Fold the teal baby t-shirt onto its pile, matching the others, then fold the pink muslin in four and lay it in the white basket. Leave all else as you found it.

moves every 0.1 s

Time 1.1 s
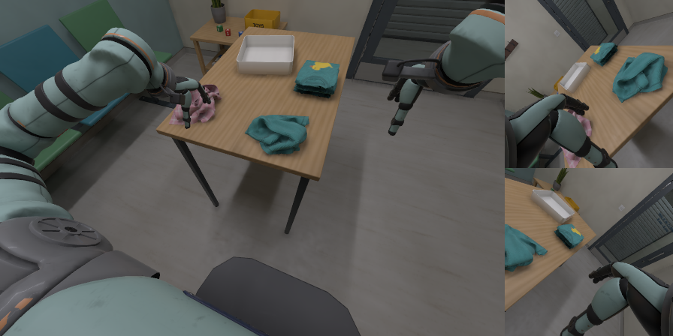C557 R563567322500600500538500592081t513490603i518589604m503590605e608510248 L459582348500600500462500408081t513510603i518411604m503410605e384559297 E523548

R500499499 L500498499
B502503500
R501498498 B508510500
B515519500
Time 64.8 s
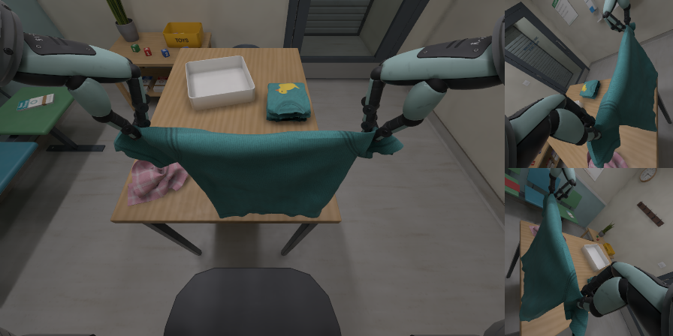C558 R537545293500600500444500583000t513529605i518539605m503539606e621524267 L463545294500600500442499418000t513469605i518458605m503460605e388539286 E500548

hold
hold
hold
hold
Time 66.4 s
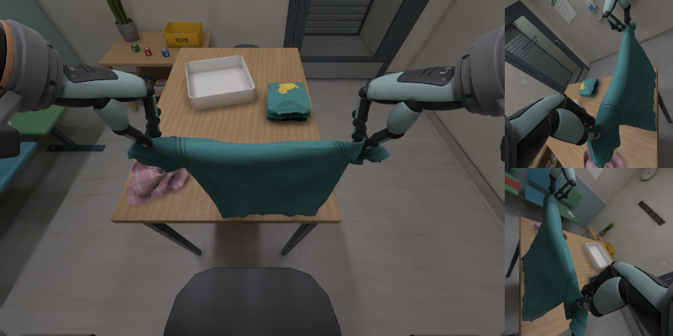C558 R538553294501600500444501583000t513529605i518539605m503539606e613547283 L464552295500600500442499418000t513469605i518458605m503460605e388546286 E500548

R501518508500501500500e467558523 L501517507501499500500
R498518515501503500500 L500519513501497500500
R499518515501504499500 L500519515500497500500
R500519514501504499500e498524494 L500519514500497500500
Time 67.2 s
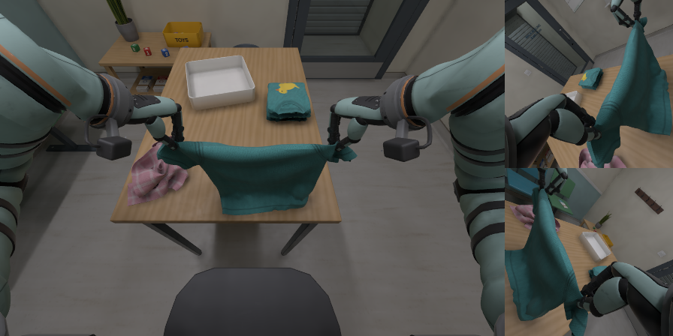C558 R538570308500600499452500588000t512529605i518539605m503539606e604575285 L464570309500600499451499413000t513469605i519458605m503460605e392567286 E500548

R500515517501504500500e495518495 L500515518500496500500
R500515517501504500500e494517495 L500515517501496500500
R500515517500504500500e494516495 L500514517501496500500
R500514517500504500500e494515495 L500514518501496501500
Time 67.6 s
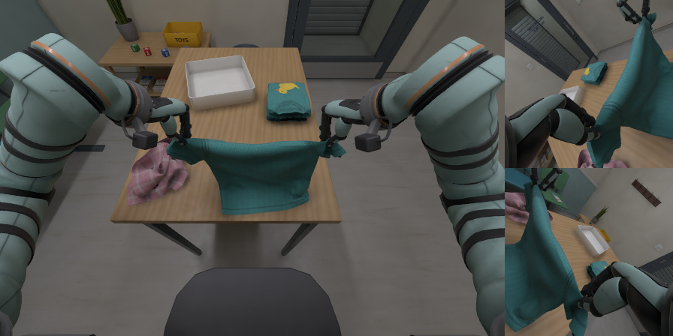C558 R538577316500600499457501590000t512529605i518539605m503539606e602582283 L464577317500600499456499410000t513469605i519458605m503460605e396577285 E500548

R500514518501504500500e491517496 L500515517501496501500
R500514518501504500500e486521496 L500515517501496500500
R500514518501503500500 L501514517501497500500
R500514518501503500500 L500514518501497500500e517523497
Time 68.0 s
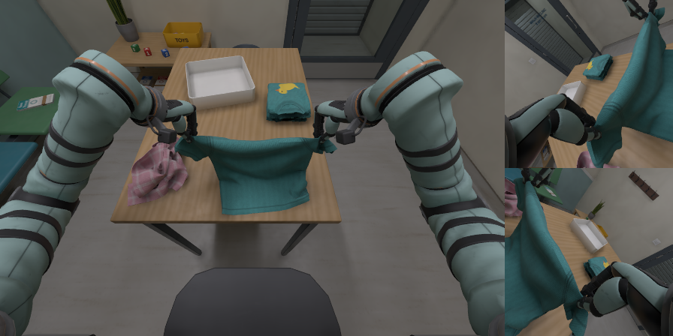C558 R538584325500600500462500593000t512529605i518539605m503539606e597589281 L464584326500600500461500408000t513469605i519458605m503460605e401586284 E500548

R500514517501504500500 L500514518501496500500e518522496
R500514517501504500500 L500515517500496500500e517519496
R500513518501504500500 L500513518501496500500
R500512519501505500500 L500512519501495500500
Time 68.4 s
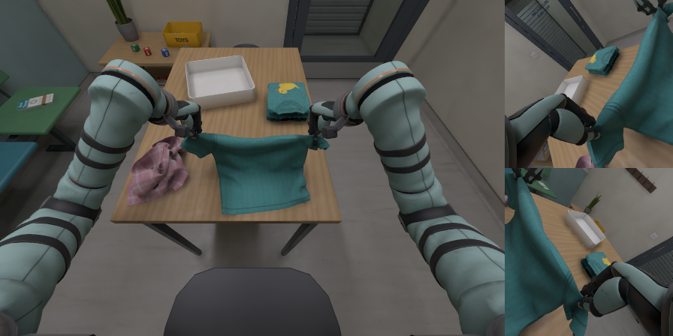C558 R538591333500600500468500595000t512529605i518539604m503539606e590597279 L464591334500600499467499406000t513469605i519458605m503460605e408594282 E500548

R500511520501505500500 L501511520501495500500
R500512521500504500500e484508500 L500511521501496500500
R500511521501504500500 L500511521501496500500
R500511520501505500500 L500511520501495500500
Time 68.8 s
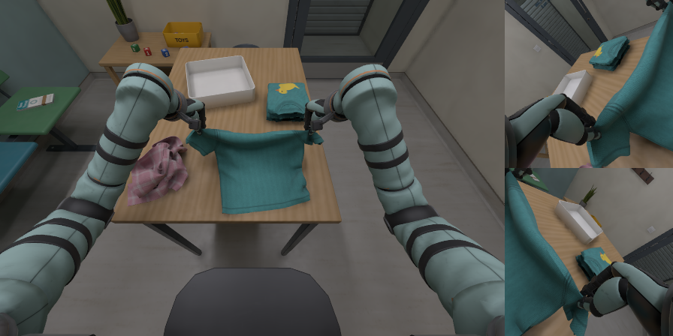C558 R538596342500600500474500596000t512529605i518539604m503539606e584600279 L464596342500600499472499404000t513469605i519458605m503460605e413597282 E500548

R500511520501505500500 L500510520501495500500
R500511521501505500500 L500510521501495500500
R500510521501505500500 L501511521501495500500
R500510520501504500500 L501511521501496500500
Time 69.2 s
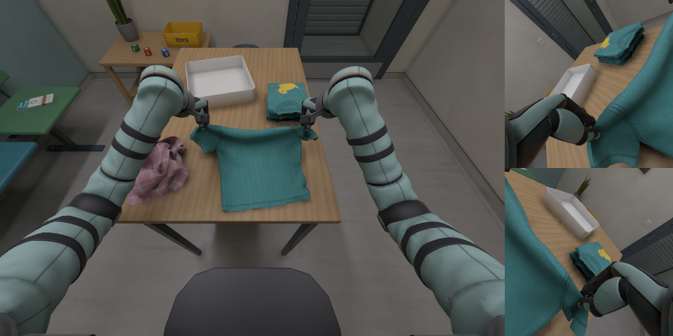C558 R538603353500600499482501598000t512529605i518539604m503539606e580600281 L464603353499600499480499402000t513469605i519458605m503460605e416597284 E500548

R500511520501504500500 L500510520501496500500
R500510521501505500500 L500510520501495500500
R500506514 L500506514
R500501505 L500501505
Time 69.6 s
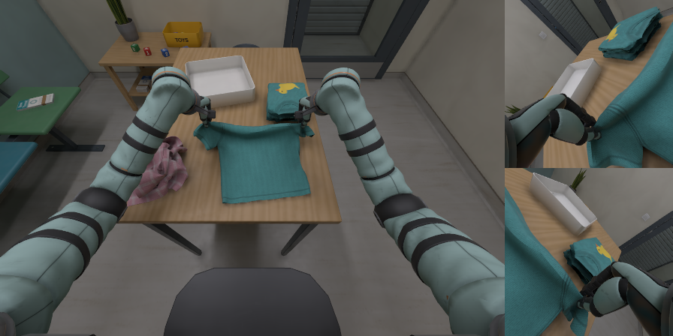C558 R539607360501600499487501599000t512529605i518539604m503539606e578598283 L464607360499600499485499401000t513469605i519458605m503460605e419596285 E500548

L500498500
hold
L500498499501499499500
L500498499
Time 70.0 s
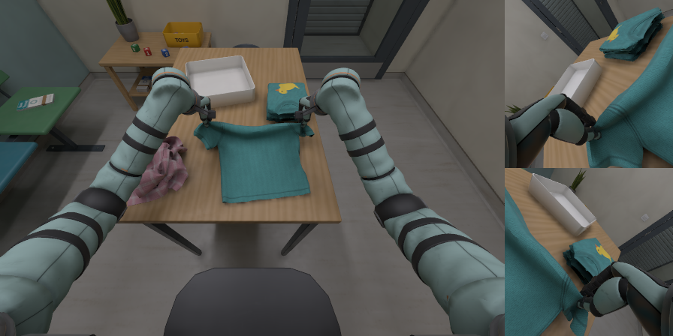C558 R539607360500600500487500599000t512529605i518539604m503539606e578598283 L464607361500600500486500401000t513469605i519458605m503460605e419596286 E500548

L500498499500500500500
R499499500
hold
hold
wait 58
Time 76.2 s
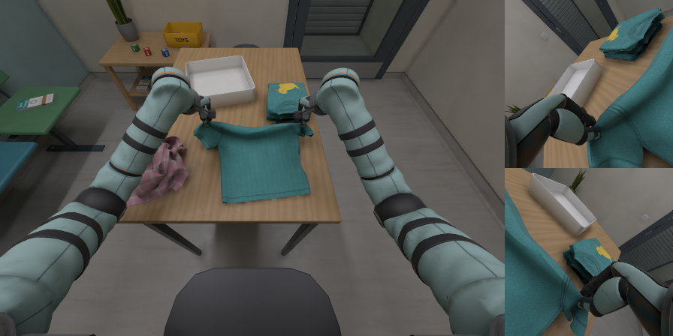C558 R538607360500600500487500599000t512529605i518539604m503539606e578598283 L464607361500600500486500401000t513469605i519458605m503460605e419596286 E500548

Le497497502
Le484485506
L500498499e473472510
Le471465511
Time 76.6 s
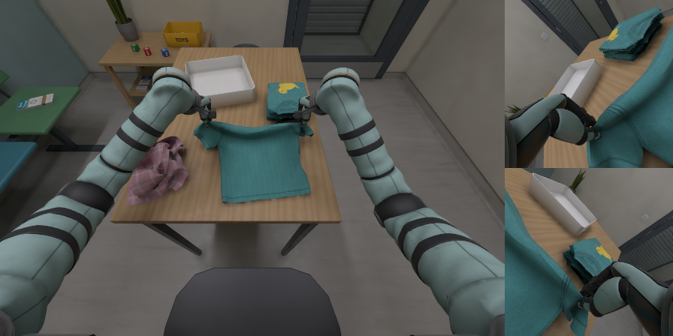C558 R538607360500600500487500599000t512529605i518539604m503539606e578598283 L464607360499600500486500401000t513469605i519458605m503460605e413590287 E500548

Le474462510
Le479460510
Le483460509
Le490472506
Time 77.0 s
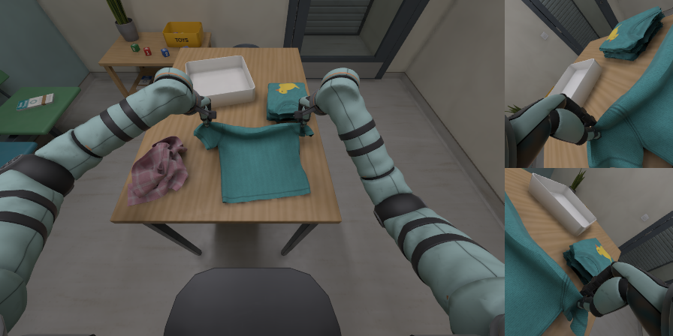C558 R538607360500600500487500599000t512529605i518539604m503539606e578598283 L464607361499600500486500401000t513469605i519458606m503460605e403573291 E500548

hold
hold
hold
hold
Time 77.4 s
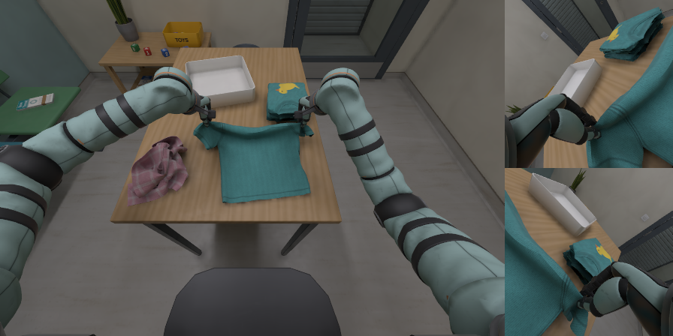C558 R538607360500600500487500599000t512529605i518539604m503539606e578598283 L464607361500600500486500401000t513468605i519457606m503460605e402570292 E500548

Re503497502
R500498499e517486505
Re530474509
Re533467510
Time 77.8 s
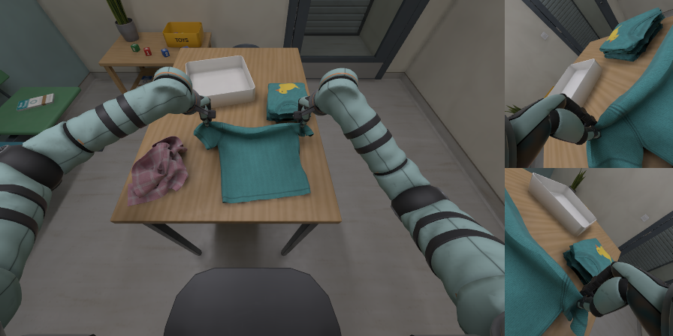C558 R538607360501600500487500599000t512529605i518539604m503539606e585593285 L464607361500600500486500401000t513468605i519457606m503460605e402570292 E500548

Re530464510
R500497499500500501500e526462509
Re521461509
R501498499e514470506
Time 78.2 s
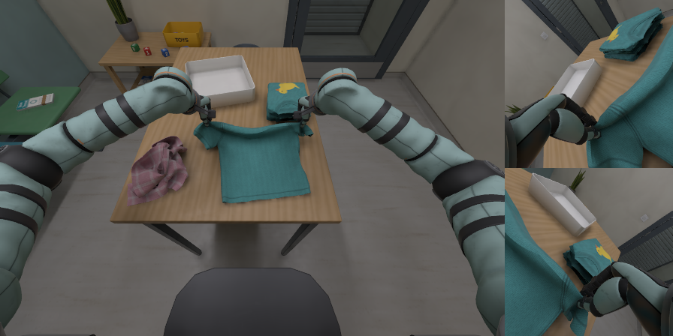C558 R538607360501600501487499599000t512529605i518539604m503539606e597577289 L464607360500600500486500401000t513468605i519457606m503460605e402570292 E500548

Re505486503
hold
hold
hold
hold
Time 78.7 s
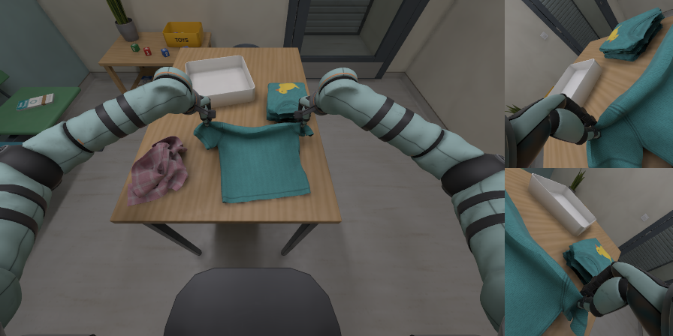C558 R538607360500600500487500599000t512529605i518539604m503539606e599573289 L464607360500600500486500401000t513468605i519457606m503460605e402570292 E500548

R500491498 L500491501500501500500
R500483498500498500500 L500484504500502500500
R500481499 L499481505500502500500
R500482500500498500500 L500482505500502500500
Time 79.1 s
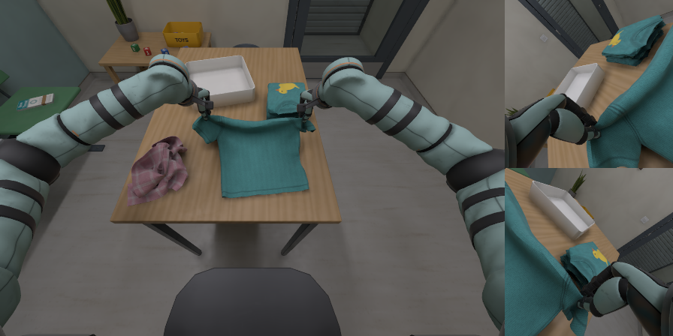C558 R538602360500600500485500599000t512529605i518539604m503539606e599571290 L464602362500600500483500401000t513468605i519457606m503460605e402567293 E500548

R500485504500497500500 L500485510500502500500
R500488509 L500488516500502500500
R500490512500498500500 L500489519501502500500
R500491511500498500500 L500491517501502500500
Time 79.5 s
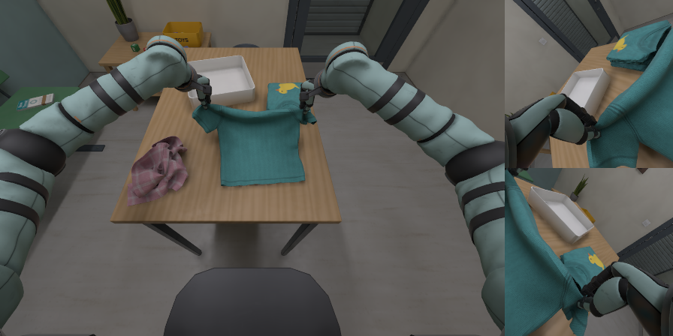C558 R538597364500600500482500598000t512529605i518539604m503539606e598568292 L464597369500600500480500402000t513468605i519457606m503460605e405564296 E500548

R500493506 L500494510
R500496500 L500496502
hold
hold
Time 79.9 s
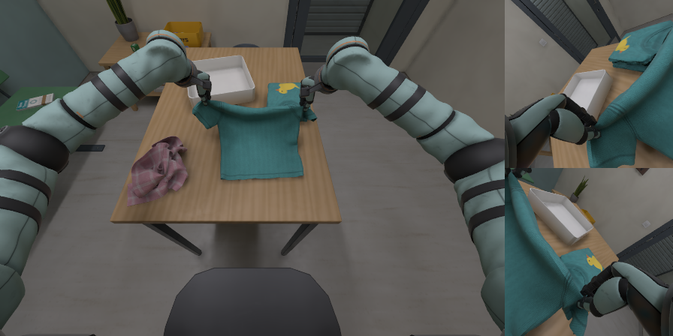C558 R538596365500600500481500598000t512529605i518539604m503539606e597567293 L464596372500600500479500402000t513468605i519457606m503460605e407564297 E500548

hold
hold
L500499499500501500500
R500498499
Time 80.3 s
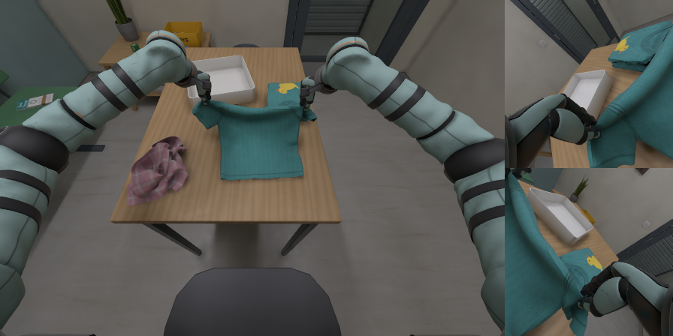C558 R538596366500600500481500598000t512529605i518539604m503539606e597567292 L464596372500600500478500402000t513468605i519457606m503460605e407564297 E500548

R500500499 L500500499500500500500
R500505499 L500505499
R500510499 L500509499
R500511500 L500511499
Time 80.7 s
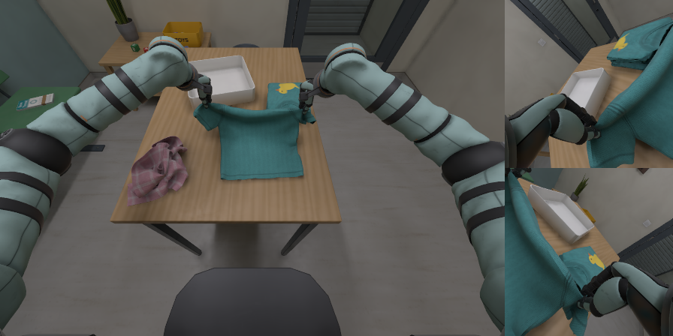C558 R539600366500600500481500598000t512529605i518539604m503539606e597568292 L464599372500600500479500402000t513468605i519457606m503460605e407565297 E500548

R500511500 L500512500
R499512499 L500512500
R499512498 L500511498
R500509496 L500509496500499500500
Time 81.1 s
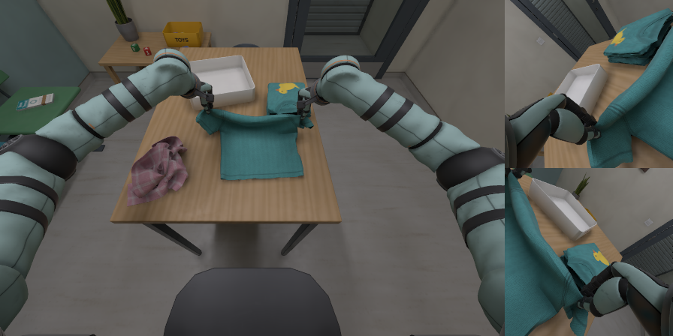C558 R538605366500600500481500598000t512529605i518539604m503539606e596571291 L464604372500600500479500402000t513468605i519457606m503460605e407568296 E500548

R500507494 L500507494
R500507493500501500500 L500506492500499500500
R500507492 L499507492
R500506492500501500500 L499507493500499500500
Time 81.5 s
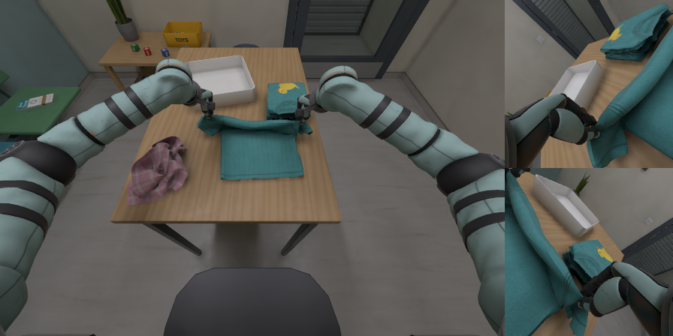C558 R538609363500600500482500598000t512529605i518539604m503539606e597574290 L464609369500600500480500402000t513468605i519457606m503460605e406570295 E500548

R500506493 L500507493500498500500
R500507493500501500500 L500507493
R500507492500502500500 L500507492500499500500
R500507491 L500507491500499500500
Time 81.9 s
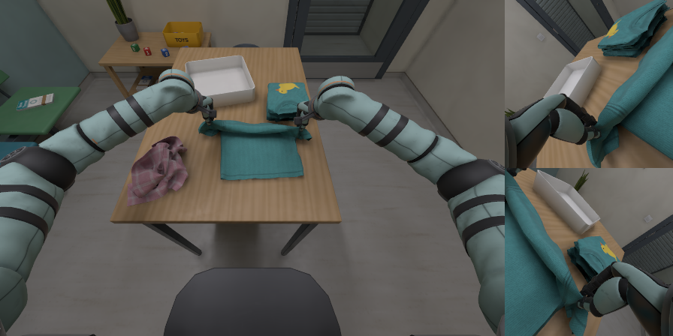C558 R538613360500600500484500599000t512529605i518539604m503539606e598576288 L464612366500600500482500402000t513468605i519457606m503460605e405573293 E500548

R500508491500501500500 L500507491500499500500
R499508491500502500500 L500508491500498500500
R499508491 L500508490
R500508491500501500500 L500508490500499500500
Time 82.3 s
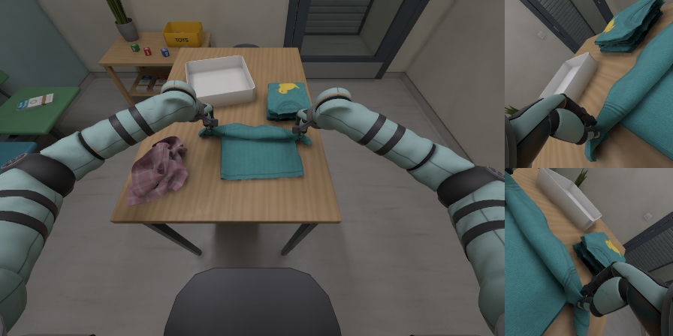C558 R538617357500600500486500599000t512529605i518539604m503539606e599578286 L464616363500600500484500401000t513468605i519457606m503460605e404575291 E500548

R500506492500501500500 L501507492500499500500
R500503494500501500500 L501503495500499500500
hold
L500498499
hold
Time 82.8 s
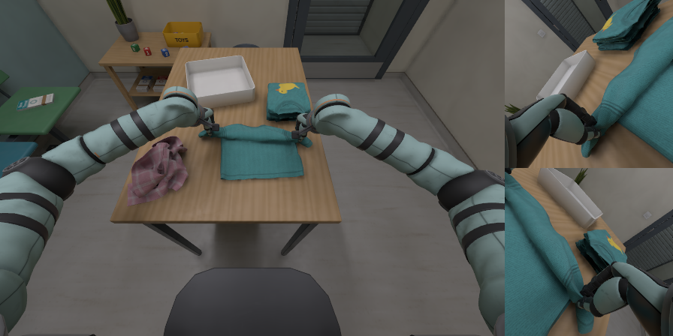C558 R538619355500600500487500599000t512529605i518539604m503539606e600580285 L465618361500600500485500401000t513468605i519457606m503460605e403577290 E500548

hold
hold
L500499500
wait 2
R500501497 L499500497
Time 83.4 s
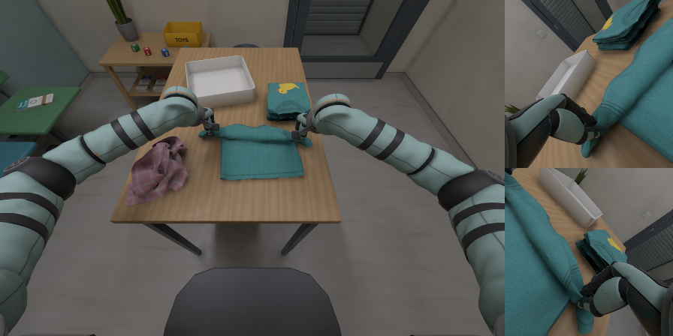C558 R538618355500600500487500599000t512529605i518539604m503539606e600580285 L465618362500600500485500401000t513468605i519457606m503460605e403577290 E500548

R500503495 L499502495
R501503495 L499503494
R501503495 L499504494
R501502496
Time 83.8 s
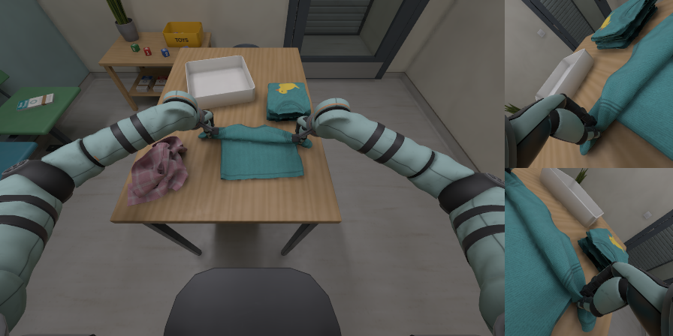C558 R538620354500600500487500599000t512529605i518539604m503539606e601581284 L464620360500600500485500401000t513468605i519457606m503460605e402578289 E500548

hold
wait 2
Rt505535481i496478487 Lt504463479i496525485m501511493
Rt504526488i498488493m501495495 Lt502474487i497516492m501503496
Rt501504498i500508500m500510499 Lt500497497i499494500m500488500
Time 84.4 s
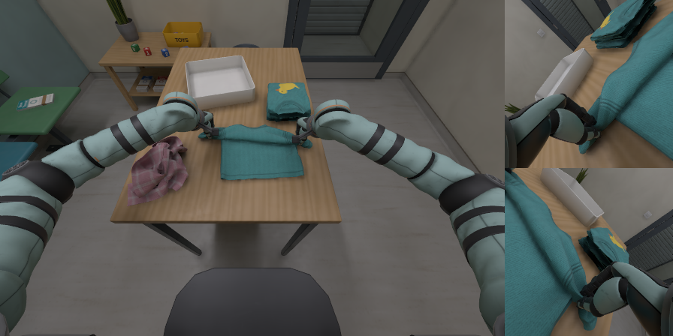C558 R539621353500600500487500599000t512529605i518539605m504539606e601581284 L464620360500600500485500401000t513468605i519457606m504460605e402578289 E500548

Rt501488500i500520501m500522499 Lt499515499i500482500m500481501
Rt501484500i500522500m499520500 Lt499519500i499481500m499479501
Rt501483501i499522500m500516500 Lt500519500i499482499
Rt500492500i499516498 Lt500509500i499492499
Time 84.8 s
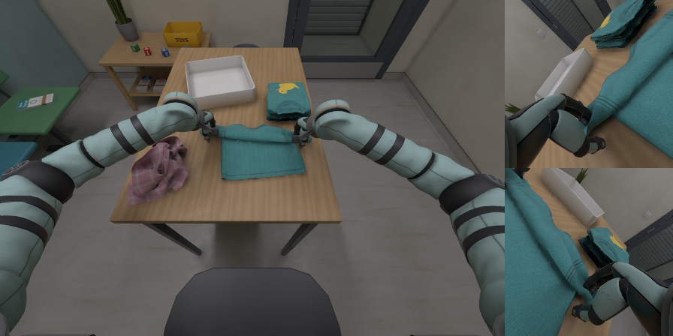C558 R539621353500600500487500599035t513516604i518564605m504562605e601581284 L464620360500600500485500401034t513484604i518437605m503438605e402578289 E500548

Rt500498500i499510499m500503500 Lt500502500i500498500m500498500
Ri500502500
Ri501495501
hold
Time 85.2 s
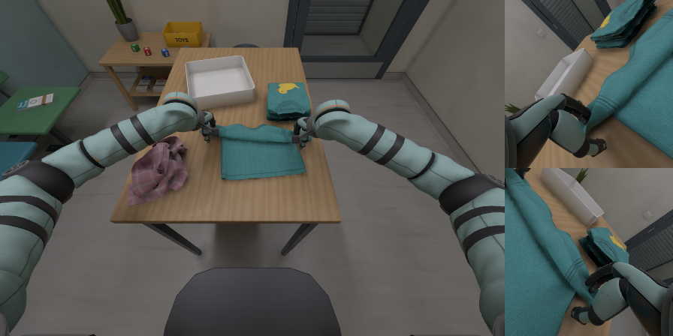C558 R539621353500600500487500599038t513515604i518567605m503563605e601581284 L464620360500600500485500401036t513485604i518437606m503437605e402578289 E500548

Ri500495501
hold
hold
Ri500499500
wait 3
R500491499t500497500i500503500m500503500 L499491499t500503500i500497500m500497500
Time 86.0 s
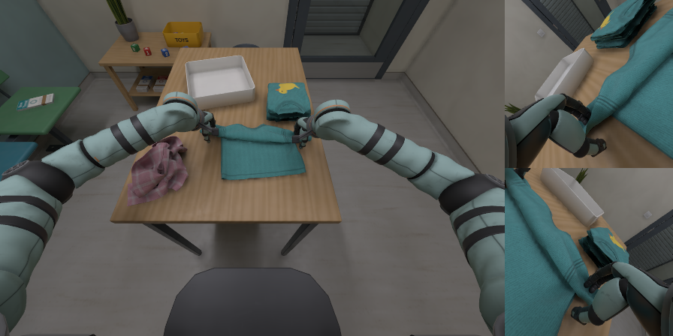C558 R539621353500600500487500599036t513515604i518563605m503563605e601581284 L464620360500600500485500401035t513485604i518437606m503437605e402578289 E500548

R501483499500499500500 L499483499500501500500
R501480499500498500500 L499479499500502500500t500503500m500497500
R501480498500498500500 L499479499500502500500
R500479499 L499480499
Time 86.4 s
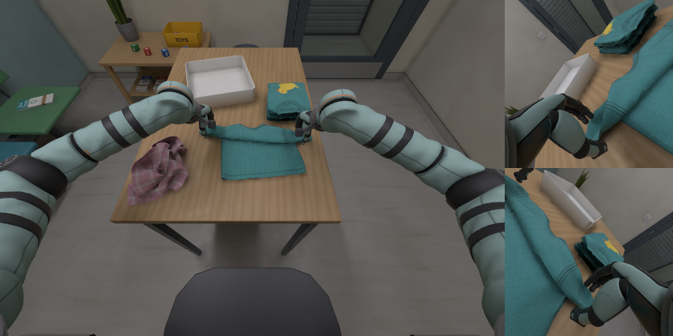C558 R539613353500600500485500599041t513513604i518566605m503566605e602577285 L464613360500600500483500401041t513487604i518434606m503434606e401574290 E500548

R501480498500498500500 L500481497500502500500e497488503
R503483491500492500500 L500484487500508500500
R505487483500486500500 L501486477500514500500
R507488479500484500500 L501488472500516500500
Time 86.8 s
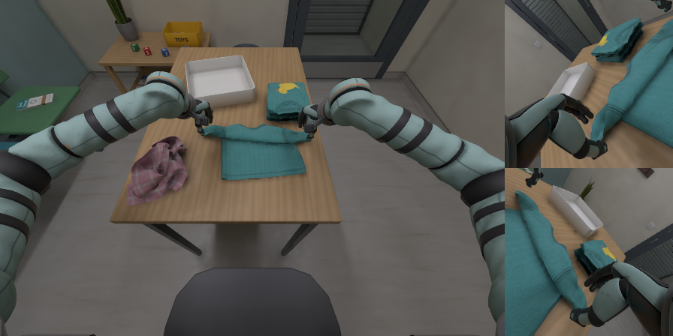C558 R540607350500600500474500596041t513513604i518566605m503566605e606573283 L464606355499600500472500404042t513488604i518434606m503433606e397570288 E500548

R507488478500484500500 L502488471500516500500
R507489479500484500500 L501489471499516500500
R507489480499484500500 L501489472499516500500
R506489479499484500500 L501489472499516500500
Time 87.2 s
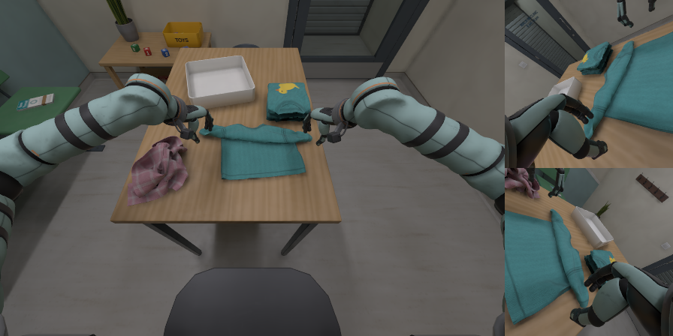C558 R543602341500600501451500587042t513513604i518566605m503566605e614570277 L464602343499600501450500413042t513488604i518434606m503433606e390567284 E500548

R506488479500484500500 L502489472499516499500
R507489479499484500500 L502489471499516499500
R507489481499485500500 L502489473499515500500
R504493488500491500500 L501493483499510500500
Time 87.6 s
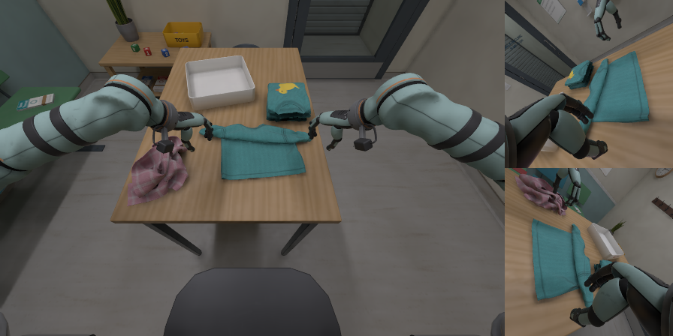C558 R546598333500600501432500573042t513513604i518566605m503566605e620565271 L465597331500600501431500427042t513488604i518434606m503433606e384564280 E500548

L500497494
R500499500499499500500
hold
hold
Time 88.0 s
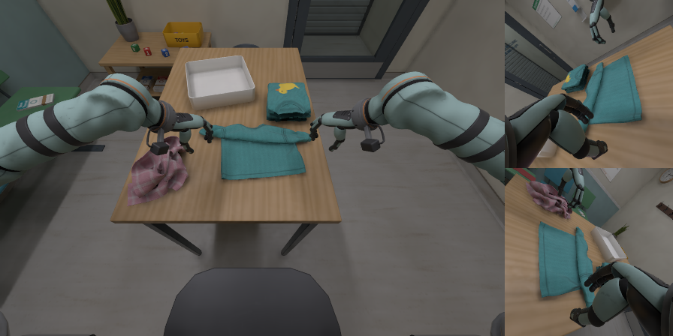C558 R546597332500600500430500571042t513513604i518566605m503566605e620565271 L465597330500600500429500430042t513488604i518434606m503433606e384563279 E500548

R497503497500493500500 L504503496500506500500
R495508496500485500500 L509508494500513500500
R494510496500482500500 L510510494500515500500
R494510497500482500500 L510510494500515500500
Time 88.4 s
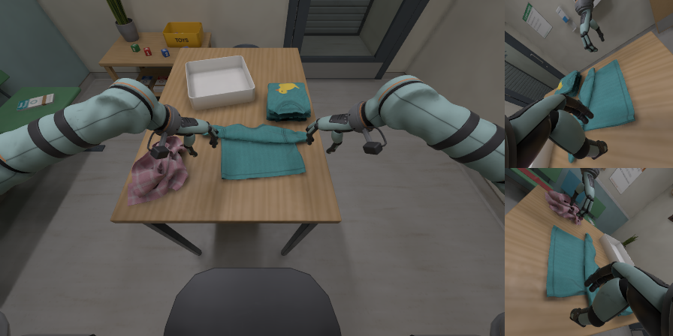C558 R545600331500600500420500560042t513513604i518566605m503566605e619567272 L468600329500600500421500439042t513488604i518434606m503433606e385566280 E500548

R494510496500482500500 L510510493500515500500
R494510496500482500500 L510510492500515500500
R494510496500483500500 L510510493500515500500
R494510496500483500500 L510510493500515500500
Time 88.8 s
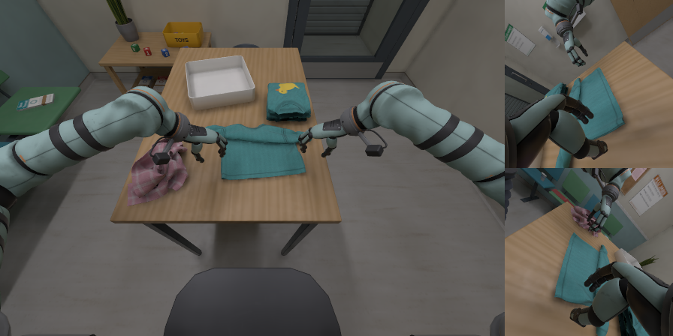C558 R542606330500600500406500533042t513513604i518566605m503566605e616572273 L473605325499600500408499462042t513488604i518434606m503433606e388570281 E500548

R494510496500482500500 L510509493500515500500
R493509496500482500500 L510509493500515499500
R493509496500483500500 L510510494500515499500
R494510496500484500500 L509510494500514500500
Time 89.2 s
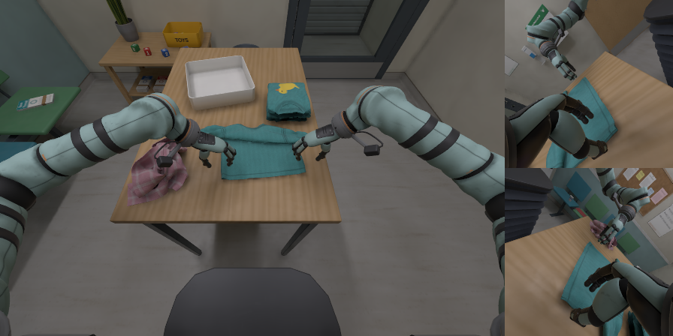C558 R539611328500600500400500507042t513513604i518566605m503566605e612575276 L477610323500600500401500484042t513488604i518434606m503433606e392574283 E500548

R496511497500490500500 L506511495500509500500
R498512498 L503512496
R499512498 L501512497
R499512499 L500512497
